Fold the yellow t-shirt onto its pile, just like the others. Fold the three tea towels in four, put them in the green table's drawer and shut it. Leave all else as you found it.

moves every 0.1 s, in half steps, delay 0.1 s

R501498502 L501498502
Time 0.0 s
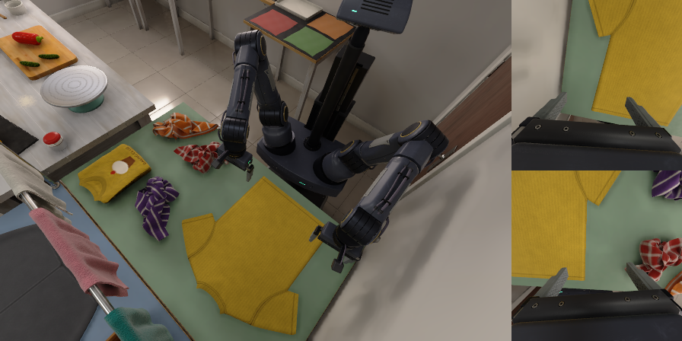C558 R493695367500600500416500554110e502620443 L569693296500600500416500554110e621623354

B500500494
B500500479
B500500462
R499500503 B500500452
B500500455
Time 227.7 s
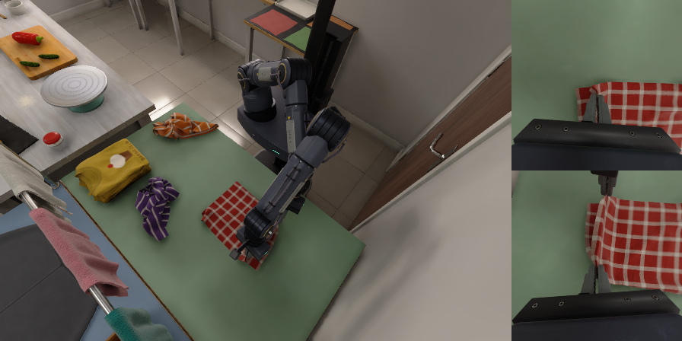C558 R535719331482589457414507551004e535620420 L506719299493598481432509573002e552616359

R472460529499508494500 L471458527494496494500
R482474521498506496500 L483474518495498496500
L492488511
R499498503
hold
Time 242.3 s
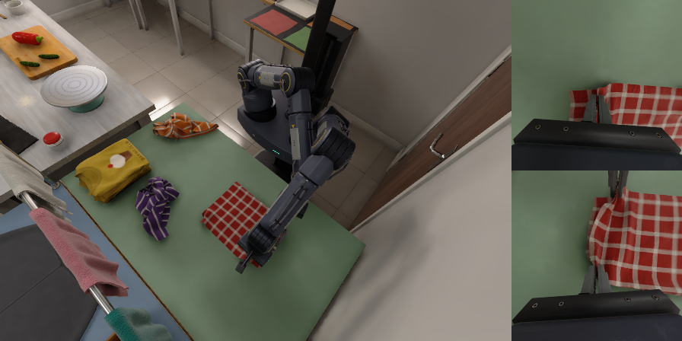C558 R541730327480588458411501545004e542632414 L509731297488599499425492565003e558628346

R505514497 L516508487494502485500e488514495
L517502486496500493519
L525496484
L525490484500500500522
L516472496
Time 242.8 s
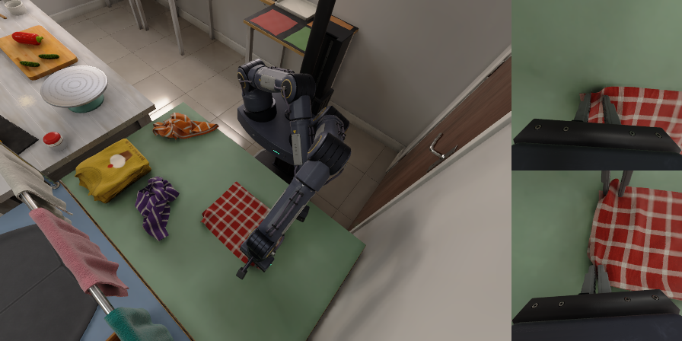C558 R542733326480589458410500544004e542633413 L514733293497600496425500566029e558630345

L500460513
L483474532
L478496539
L483506527
hold
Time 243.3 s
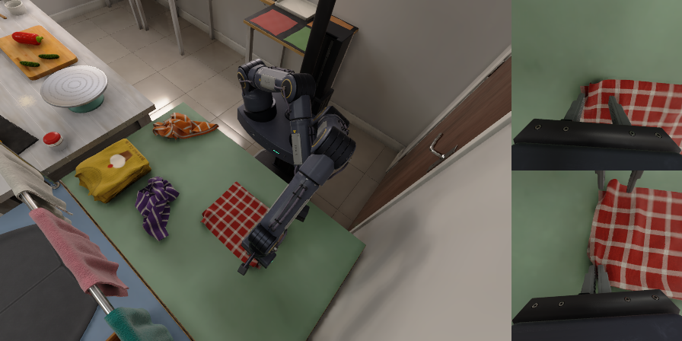C558 R542733326480589458410500544004e542633413 L512729298497600496425500566044e557625348

hold
hold
L506504511
L511510517500500500497
L517512518
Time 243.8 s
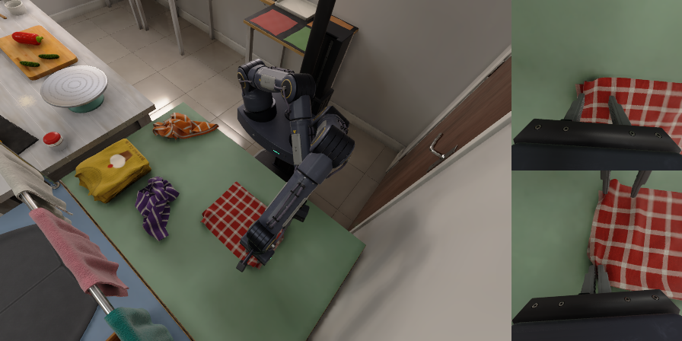C558 R542733326480589458410500544004e542633413 L513730300497600496425500566044e558625348

L515512515
L510510510
L505510504
L501510502
L499512503
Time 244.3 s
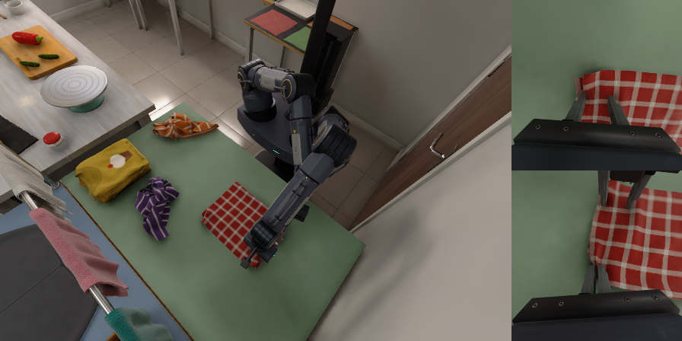C558 R542733326480589458410500544004e542633413 L515734301497600496425500566041e558625348

L499510503
L501510502498500501496
L499506503
L498506505500500500496
hold
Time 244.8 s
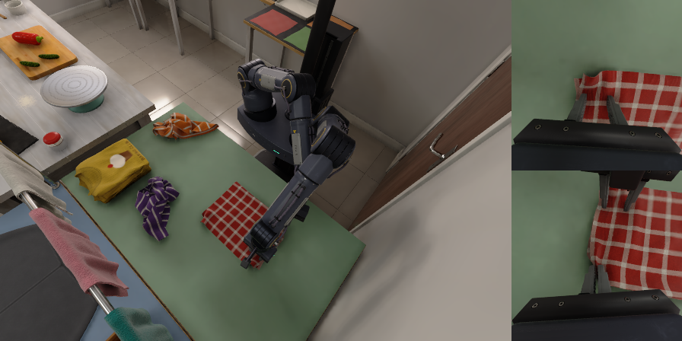C558 R542733326480589458410500544004e542634413 L515735301496600495425500566033e558625348

L497506506502500499495
hold
L496506509501500502495
hold
L496506509501500502495
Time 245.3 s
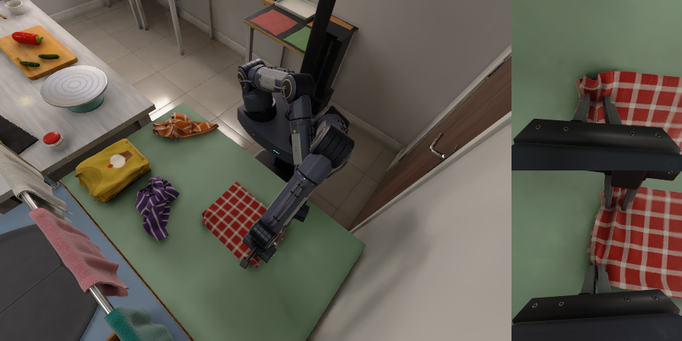C558 R542733326480589458410500544004e542634413 L515735301497600495424500565024e558625348

hold
L496506509502500499495
hold
L496506509501502502495
hold
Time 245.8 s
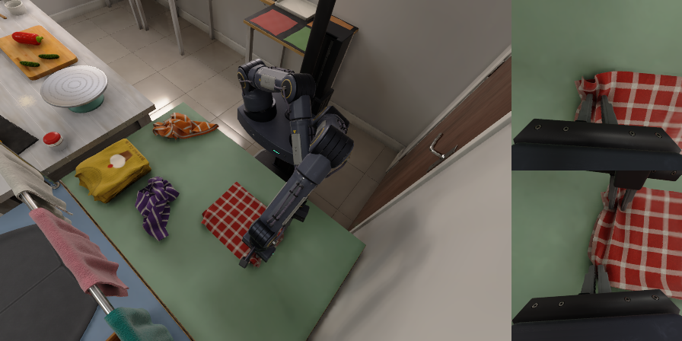C558 R542733326480589458410500544004e542634413 L514735302497600495425501566010e557625348

L495506507501500502497
hold
L496506509502500499495
hold
hold
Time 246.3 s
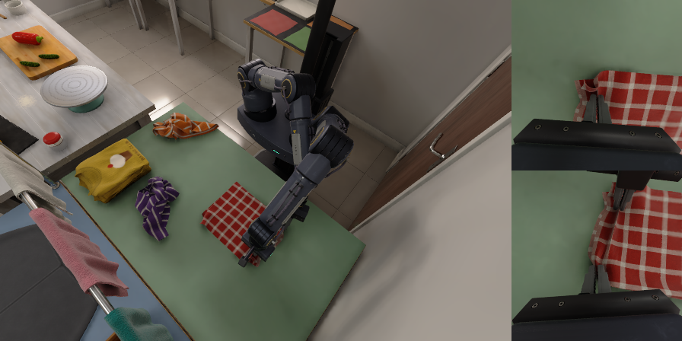C558 R542733326480589458410500544004e542634413 L514735302497600496425501566002e557625348

L498506505
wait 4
R497488506499502498500 L494490510498500501500
R491476509498504496500 L492474514495500498500
R487464514497506495500 L489462513494500497500
R484458518497506495500 L487460514494500497500
R483456518497506495500 L487462514493498495500
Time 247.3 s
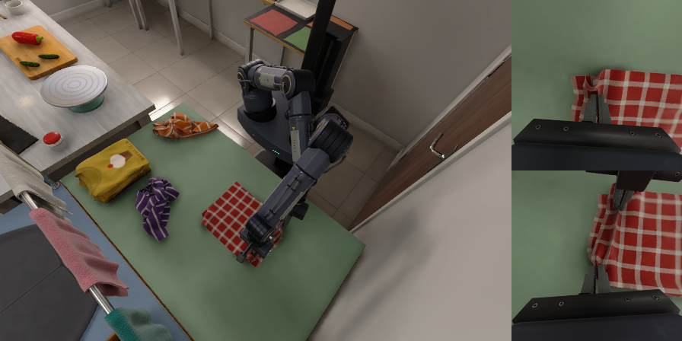C558 R540728328481589458412503547004e540628416 L512730304498600493425504566002e556621352

R483458518499506494500 L485462515493498495500
R487472514 L491474512
R495488507499502498500 L497490506
hold
hold
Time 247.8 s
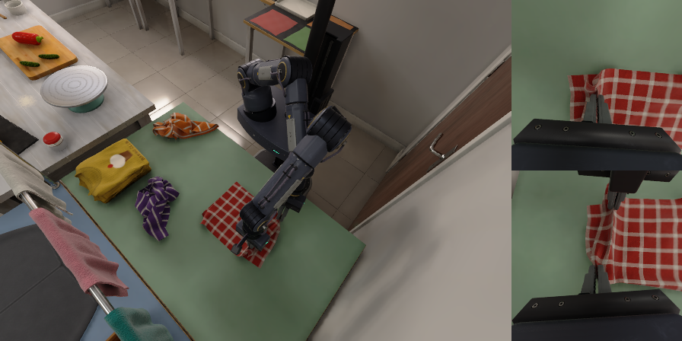C558 R537721331482589458413506550004e538623419 L510724306501599489424508565002e554618356

hold
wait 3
R491480512499504498500 L491482509495500498500
R480462522499508494500 L484466516491500496500
R472452531498508492500 L477458524490500494500
R468456533498508492500 L477462524490500494500
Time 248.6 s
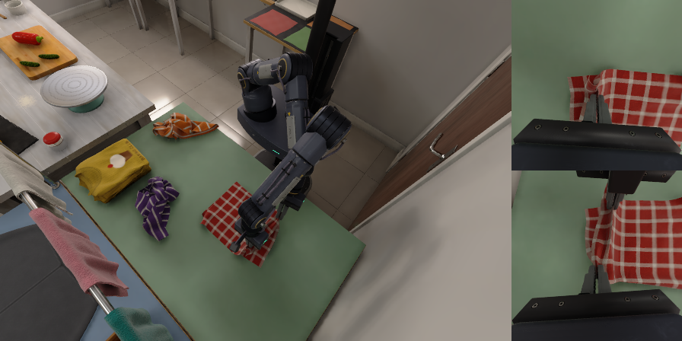C558 R535716333483589457415509552004e535617422 L507720308502599486424511565002e552615360

R466460534496510493500 L475466525490498494500
R464464535498510492500 L471468527490498494500
R462468539498510492500 L469472531490498494500
R460474540498510492500 L469478531490500494500
R458480541498510492500 L467482532490500494500
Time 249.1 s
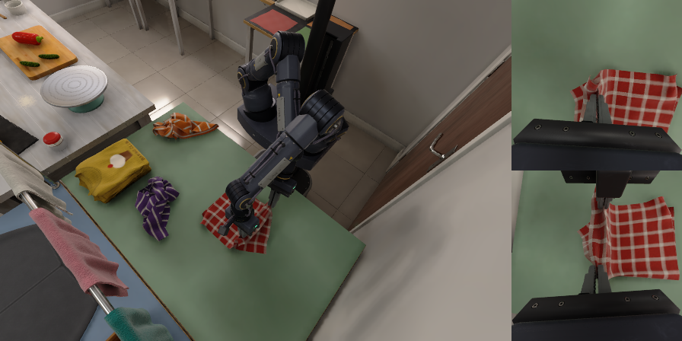C558 R525707342485589457420515558004e528607431 L500712314508597478424520562002e547612368

R457488542498510492500 L465488532490500494500
R456496544498510492500 L465494532490498494500
R456500544497510490500 L465500532488498495500
R461508542496510493500 L467506532488500495500
R460516540498510492500 L468510529490500494500
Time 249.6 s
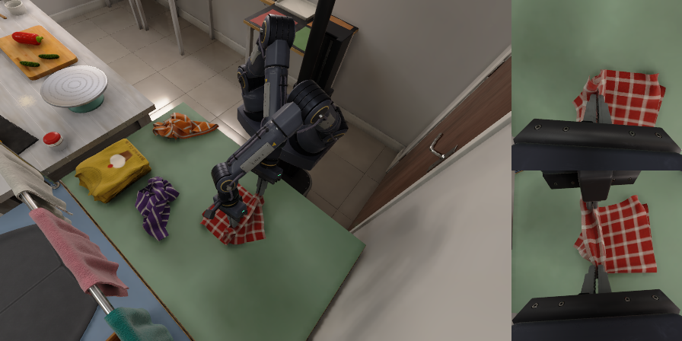C558 R514706352488589456427523564004e520601437 L492711322513594469425530559002e539612376

R462522539498510492500 L470516528490500494500
R462526539498510492500 L470520528490498494500
R465532537498508492500 L471526527488500495500
R469536535498508492500 L474528523488500495500
R472540531498508492500 L475532521491500496500
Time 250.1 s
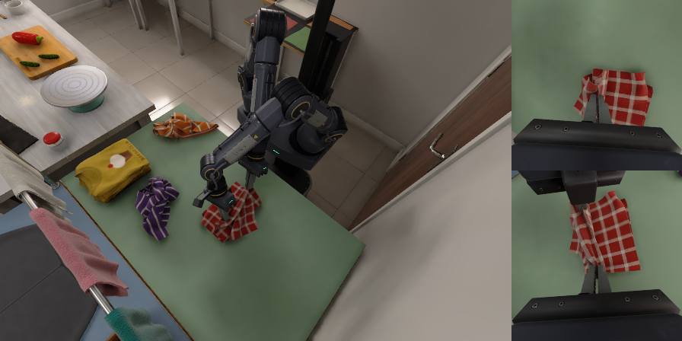C558 R504713361490589454434529569004e514600437 L484716329518590461427539556002e528617382

R475540529498508492500 L478532519491500496500
R478542526499508494500 L482534517491500496500
R481542524499508494500 L483532514491500496500
R485544522499508494500 L485532510492500498500
R485542519501506493500 L487532509492500498500
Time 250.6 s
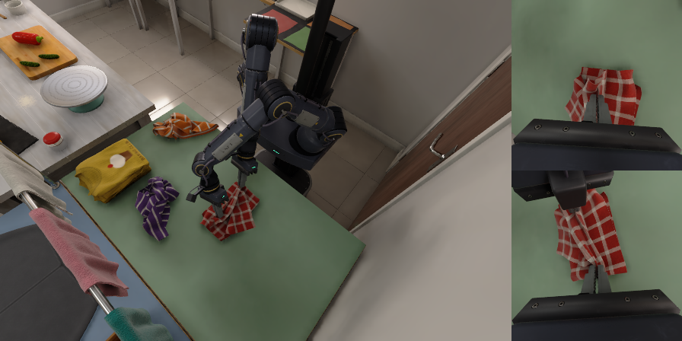C558 R498723366492588453441534573004e508604431 L479725334523587455429546553002e519625387

R489538517501506493500 L489528508492500498500
R492534515 L491524505492500498500
R497522511501504497500 L496514502
R502510508 L499506498
hold
